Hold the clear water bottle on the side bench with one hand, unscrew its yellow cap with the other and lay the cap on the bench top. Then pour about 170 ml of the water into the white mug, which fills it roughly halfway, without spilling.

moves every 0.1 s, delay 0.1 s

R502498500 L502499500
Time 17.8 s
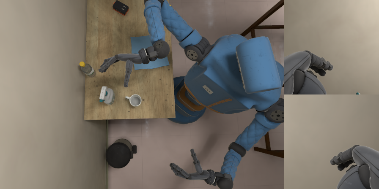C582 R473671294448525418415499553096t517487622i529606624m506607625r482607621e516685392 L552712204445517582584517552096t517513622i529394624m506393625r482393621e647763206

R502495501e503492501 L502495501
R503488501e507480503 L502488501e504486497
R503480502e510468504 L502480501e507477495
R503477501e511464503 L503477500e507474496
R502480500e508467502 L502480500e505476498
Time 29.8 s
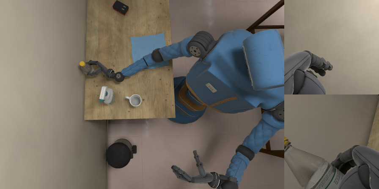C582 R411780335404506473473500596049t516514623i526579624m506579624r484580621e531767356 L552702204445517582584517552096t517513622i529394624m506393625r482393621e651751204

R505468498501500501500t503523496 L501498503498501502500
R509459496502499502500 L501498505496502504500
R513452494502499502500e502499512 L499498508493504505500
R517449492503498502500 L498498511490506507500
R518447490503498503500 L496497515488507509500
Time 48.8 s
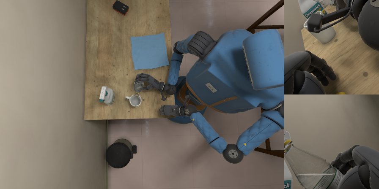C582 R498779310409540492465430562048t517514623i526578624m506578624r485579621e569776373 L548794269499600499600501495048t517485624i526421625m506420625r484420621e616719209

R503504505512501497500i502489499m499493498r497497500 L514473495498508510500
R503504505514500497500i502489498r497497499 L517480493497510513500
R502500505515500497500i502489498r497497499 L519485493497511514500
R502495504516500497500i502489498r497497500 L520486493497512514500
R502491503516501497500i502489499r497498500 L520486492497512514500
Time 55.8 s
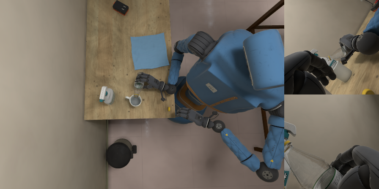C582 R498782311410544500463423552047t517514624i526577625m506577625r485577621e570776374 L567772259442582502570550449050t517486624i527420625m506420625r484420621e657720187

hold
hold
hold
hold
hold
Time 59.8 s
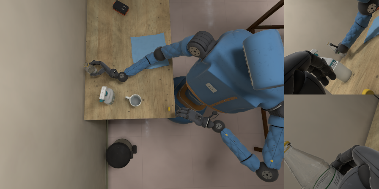C582 R416780335404507473473498596047t516513623i526577625m506577625r485578621e535768359 L567772259443582502570550449050t517486624i527420625m506420625r484420621e657720187

Rt500499500i500502500m500502500r500502500
Rt501500500i500502500m500502500r500503500
Rt500499500i500502500m500503500r500503500
Rt500494500i501509500m500509500r499508500
Rt500493500i501511500m500510500r499508500
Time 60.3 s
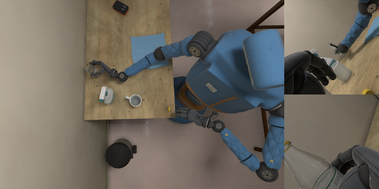C582 R416781335404507473473498596055t517509624i527581625m506581625r484581621e535768359 L567772259443582502570550449050t517486624i527420625m506420625r484420621e657720187

Rt500495500m500506500r499506500
Rt500499500i500502500r500502500
R504498501t500496500i500503500m500504500r500505500
R509497503t500491500i501508500m500510500r499510500
R517496505t500486499i501513499m500515500r499513500
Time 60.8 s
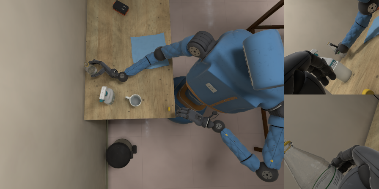C582 R417780335404507473473498596072t516502624i528591625m506591625r484591621e535769360 L567772259443582502570550449050t517486624i527420625m506420625r484420621e657720187

R523495506t501487498i501513498m500514499r499514500
R528490508500500498500
R533483509501500495500m500504500
R533475509502500492500t500498500r500502500e519500526
R529469508503500490500e511496524
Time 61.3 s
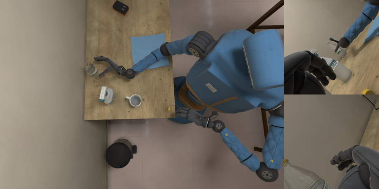C582 R431776339404513473473499596096t517488622i529606623m506607624r482606621e545771369 L567772259443582502570550449050t517486624i527420625m506420625r484420621e657720187

R524469506504500489500e505494518
R519473505503500490500
R514478504502500493500 L501499500
R510484503502500495500
R506490502501500497500
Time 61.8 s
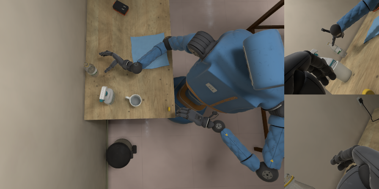C582 R442763342408530475473499596096t517487622i529606623m506607625r482607621e549769378 L567772259442582502570550449050t517486624i527420625m506420625r484420621e657720187

R503495501
R502498500
hold
hold
hold
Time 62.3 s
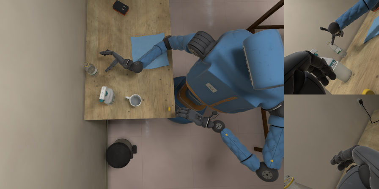C582 R443762342409532475473499596096t517487622i529606623m506607625r482607621e549768379 L567772259443582502570550449050t517486624i527420625m506420625r484420621e657720187

hold
hold
hold
hold
hold
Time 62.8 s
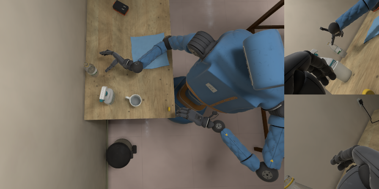C582 R443762342409532475473499596096t517487622i529606623m506607625r482607621e549768379 L567772259442582502570550449050t517486624i527420625m506420625r484420621e657720187

hold
hold
hold
hold
hold
